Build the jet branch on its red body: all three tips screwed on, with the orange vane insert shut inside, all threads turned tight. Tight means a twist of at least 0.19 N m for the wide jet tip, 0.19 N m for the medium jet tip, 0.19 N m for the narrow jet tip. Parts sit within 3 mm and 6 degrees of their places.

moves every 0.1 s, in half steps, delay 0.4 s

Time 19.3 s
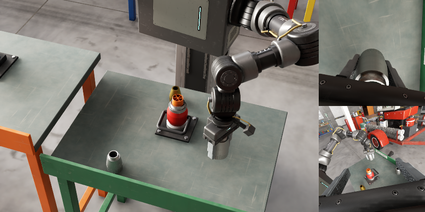C544 R453689579563532429425501434110e376714653 L542782501500600500441500419059e598696520

L425452579502406501500e439464519
L435456570502416501500e441458527
L453470548501440502500e457464525
L471480531501462502500e474476518
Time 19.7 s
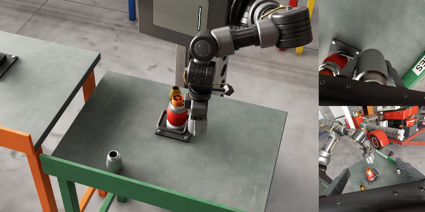C544 R453689579563532429425501434110e376714652 L526772518500600499507499400059e586686524

L487492514
L497496503502494499500
L500498500
L500498500500500500500
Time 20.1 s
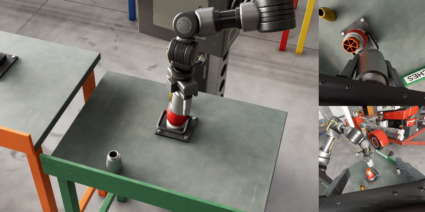C544 R453689579563532429425501434110e376714653 L516766528500600499549499413059e577679529

hold
L499498511
L499500527
L498500544500498500500
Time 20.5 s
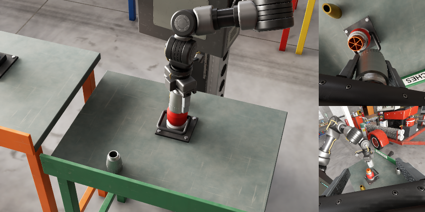C544 R453689579563532429425501434110e376714653 L516766529500600500552500414059e576679529

L498500559
L497500557
L499500542
L500506521
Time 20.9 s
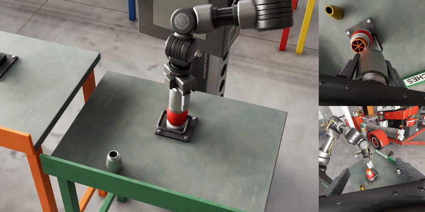C544 R453689579563532429425501434110e376714653 L516766533500600500552500415059e576679529

L500516508
L501522502
L500522500
L500518500
